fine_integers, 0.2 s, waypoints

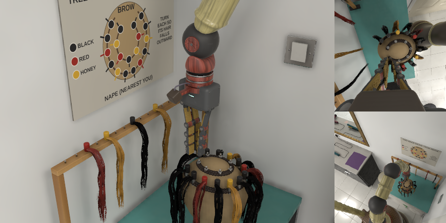R 555 115 1026, -1 0 -100, -100 0 1, 12. Base. Camera 15 746 1543, 64 -62 -45, -70 -72 0
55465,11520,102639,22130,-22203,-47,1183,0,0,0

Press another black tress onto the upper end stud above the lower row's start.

55355,11445,102130,22152,-22173,-29,0,3,-2,0
